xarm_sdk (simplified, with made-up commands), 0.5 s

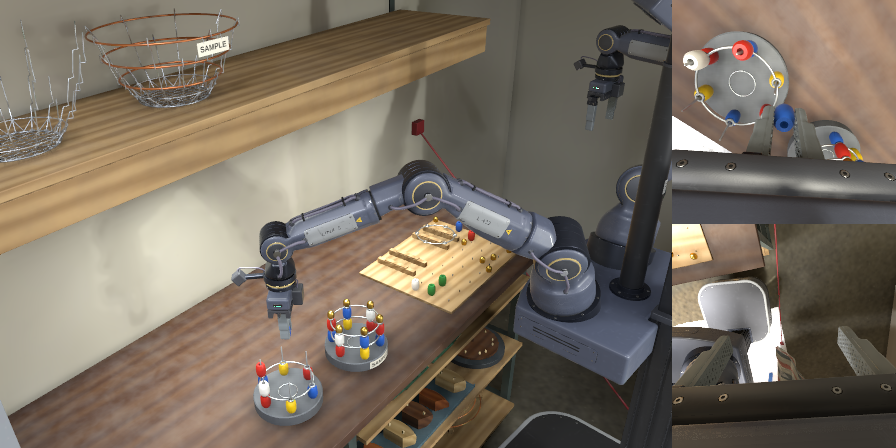R 279 -375 378, 0 0 -100, 0 -100 0, 110. L 443 665 145, 0 0 -100, 69 -73 0, 19. Base. Camera -429 1287 993, 65 -59 -48, -69 -73 -4
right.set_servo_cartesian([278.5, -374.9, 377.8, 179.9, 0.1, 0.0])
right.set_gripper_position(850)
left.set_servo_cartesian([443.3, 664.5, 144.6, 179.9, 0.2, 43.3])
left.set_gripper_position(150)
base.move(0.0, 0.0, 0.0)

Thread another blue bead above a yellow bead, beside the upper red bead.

right.set_servo_cartesian([278.6, -375.1, 377.7, 179.9, 0.1, 0.0])
left.set_servo_cartesian([444.9, 684.3, 143.1, 180.0, -0.2, 43.3])
left.set_gripper_position(74)
